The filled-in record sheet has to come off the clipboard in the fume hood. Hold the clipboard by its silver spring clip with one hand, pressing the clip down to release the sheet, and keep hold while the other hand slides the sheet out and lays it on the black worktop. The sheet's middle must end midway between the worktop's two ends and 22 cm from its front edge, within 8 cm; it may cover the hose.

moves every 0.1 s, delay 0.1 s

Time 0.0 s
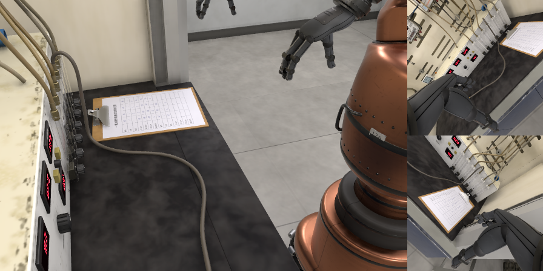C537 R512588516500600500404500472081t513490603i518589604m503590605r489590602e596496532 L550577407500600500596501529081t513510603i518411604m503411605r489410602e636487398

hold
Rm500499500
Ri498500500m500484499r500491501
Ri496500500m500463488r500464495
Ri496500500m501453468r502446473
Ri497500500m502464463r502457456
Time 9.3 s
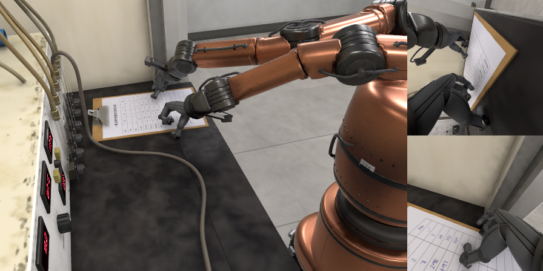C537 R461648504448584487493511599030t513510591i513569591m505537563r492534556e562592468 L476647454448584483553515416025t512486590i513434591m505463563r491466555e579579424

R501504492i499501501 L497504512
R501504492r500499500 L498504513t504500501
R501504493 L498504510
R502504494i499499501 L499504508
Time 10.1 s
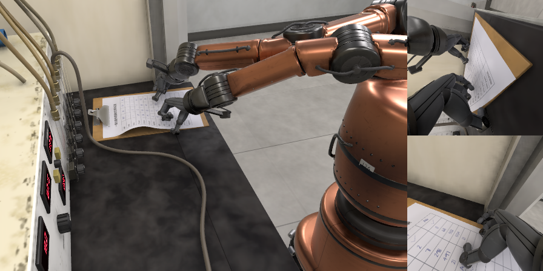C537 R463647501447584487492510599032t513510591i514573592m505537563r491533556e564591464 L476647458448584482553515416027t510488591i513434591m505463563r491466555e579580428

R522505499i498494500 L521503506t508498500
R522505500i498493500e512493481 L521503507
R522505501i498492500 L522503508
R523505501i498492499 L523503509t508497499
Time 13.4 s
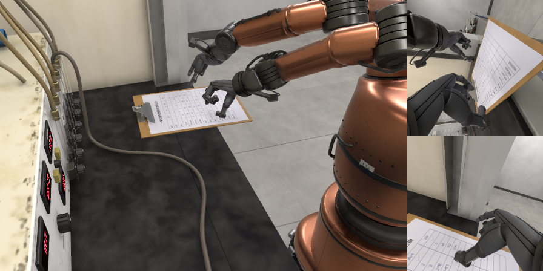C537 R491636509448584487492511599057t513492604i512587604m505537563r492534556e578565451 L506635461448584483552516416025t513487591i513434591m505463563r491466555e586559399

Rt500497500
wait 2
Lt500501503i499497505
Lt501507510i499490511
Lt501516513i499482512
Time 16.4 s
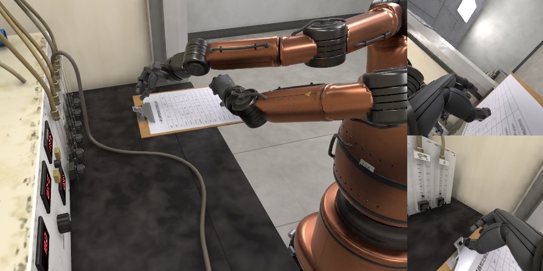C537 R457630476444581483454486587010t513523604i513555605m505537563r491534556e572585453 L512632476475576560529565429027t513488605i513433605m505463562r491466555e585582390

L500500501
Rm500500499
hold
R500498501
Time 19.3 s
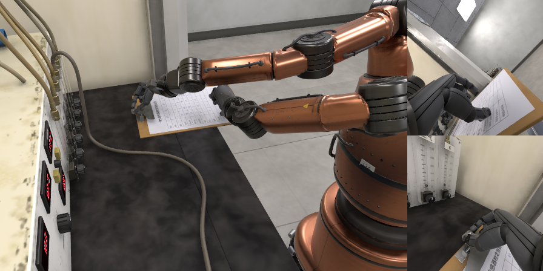C537 R453641474443581482453486587006t516527604i513555605m505537562r492534556e568595459 L512640476475576559530565430027t513488605i513433605m505463562r491466555e584588391

Rt489490501 L497501500
Rt489489501
Rt488488501 L498502500
Rt488488501
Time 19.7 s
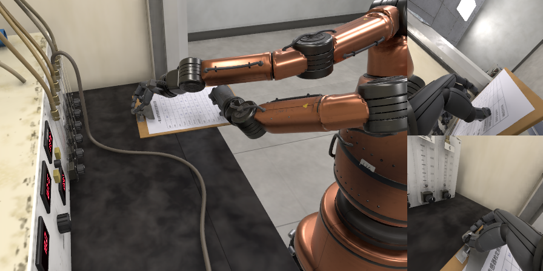C537 R453641474443580482453486587007t515526604i513555605m505537562r492534556e568595459 L512640476475576559530565430027t513488604i513433605m505463562r491466555e584588391

Rt487488501
Rt487487501
Rt495499501i500496500
R500513501t497501501 L498502500t499501500
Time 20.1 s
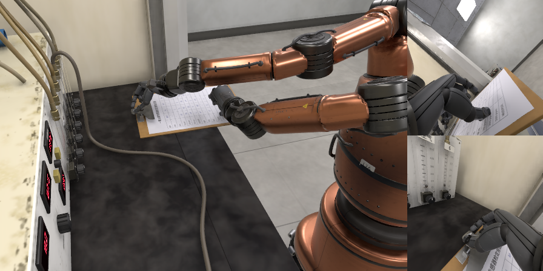C537 R453641474443580482453486587007t515526604i513555605m505537562r492534556e568595459 L512640476475576559530564430026t513487604i513433605m505463562r491466555e584588391

Rt497502500i500495500
R499513502t497498501i500499500 L498503501
Rt496500500i501496499m500500499r500500499
Rm500500497r500500497
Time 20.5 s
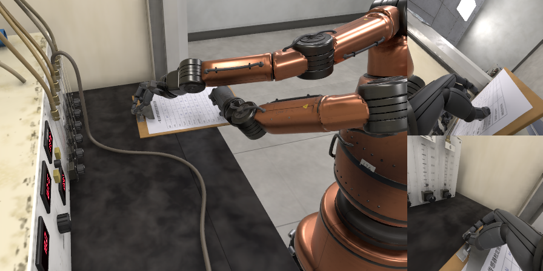C537 R453641474443580482453486587001t518530604i513551605m505537562r492534556e568596459 L512640476475576559530565430026t513486604i513433605m505463562r491466555e584588391

R499511502t495500500 Lt499503500
Rm500500497
Rr500500498 L499502500t499504500
hold
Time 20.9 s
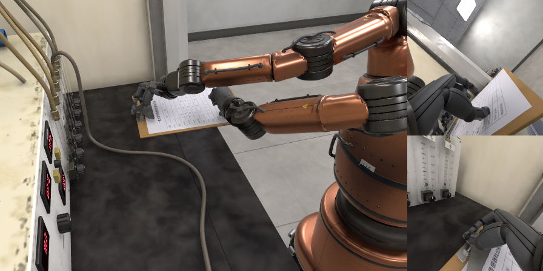C537 R453642474443580483453486587000t518531603i514548605m505537558r492534552e568596459 L512640476475576559530564430025t512486604i513433605m505463562r491466555e584588391

Lt500505501
L501502501
L505502502t500506501
L510502503
L515502504
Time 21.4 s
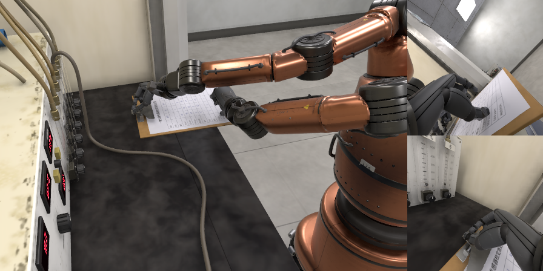C537 R453642474443580483453486587000t518531603i514548605m505537558r492534551e568596459 L514640476474576559530564430025t511486605i513433605m505463562r491466555e584588390

L517502505t502507500
L518502505e506507487
L518502505t503507500e507508487
L518502505t503507500e507509487
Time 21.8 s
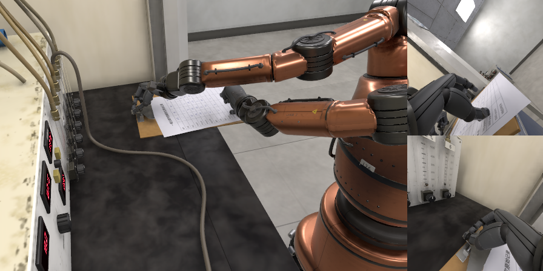C537 R453642474443580483453486587000t518531603i514548605m505537558r492534551e568596459 L521640478474577559530564430026t511487604i513433605m505463562r491466555e587589385

L517502506t503507500e505508491
L515503504t503506500e506508490
L512498501e507505489
L510494496
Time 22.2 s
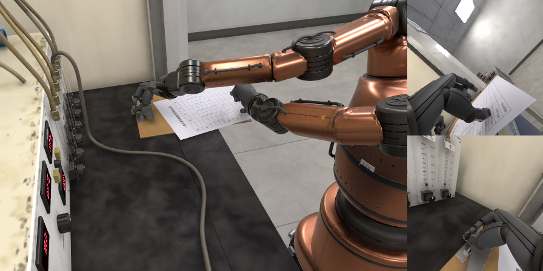C537 R453642474443580483453486587000t518532603i514548604m505537558r492534551e568596459 L528640480475577559530564430027t512488604i513433605m505463562r491466555e589592380

L512490490502498500500
L519492485504496501500t499498500
L523498483505496502500t498495500
L522505484504496502500
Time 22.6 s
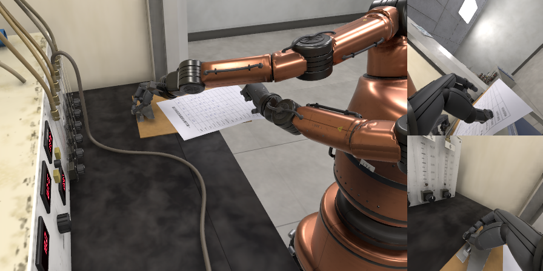C537 R453642474443580483453486587000t518532603i514548604m505537558r492534551e568596459 L535637475472574561532567433032t514492604i513433605m505463562r491466555e595596372

L517513488
L512520493501499500500
L505521500t500499500
L499517507
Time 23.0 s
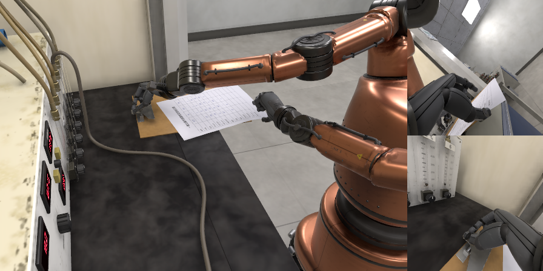C537 R453642474443580483453486587000t518532603i514548605m505537558r492534551e568596459 L542643471469572562533569436028t513489605i513433605m505463562r491466555e605608365

L494512511
L493509513
L494506510
L496503505
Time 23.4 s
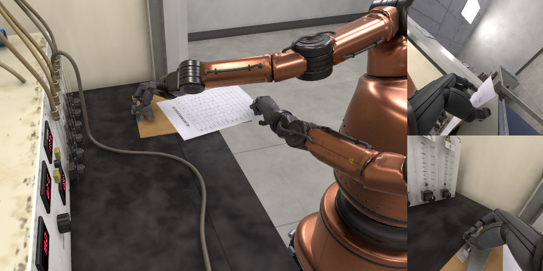C537 R453642474443580483453486587000t518532603i514548604m505537558r492534551e568596459 L541648475469572562533569436027t513488605i513433605m505463562r491466555e603613368

L498501501
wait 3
L499500500t500495500i500505500
L499498500
Li500505500
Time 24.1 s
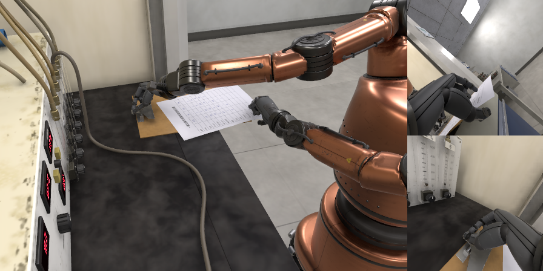C537 R453642474443580483453486587000t518532603i514548604m505537558r492534551e568596459 L540648476469572562533569436026t513488605i513434605m505463562r491466555e603614370

L499498501t500496500i500505500
L499498501t500496500
L499497500t500496500i500505500
L499497500t500496500i500505500
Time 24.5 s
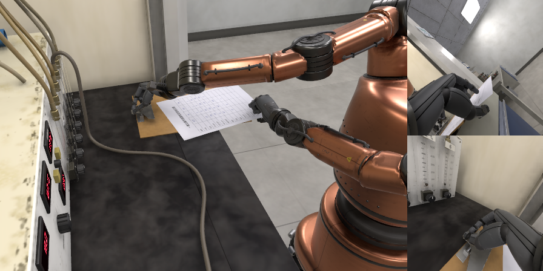C537 R453642474443580483453486587000t518532603i514548604m505537558r492534551e568596459 L540647476469572562533569436018t513482605i513440605m505463562r491466555e602613369

L499498500t500496500i500505500
L498498500t500495500i500505500
L498498500t500495500i500505500
L499498500t499496500i500505500
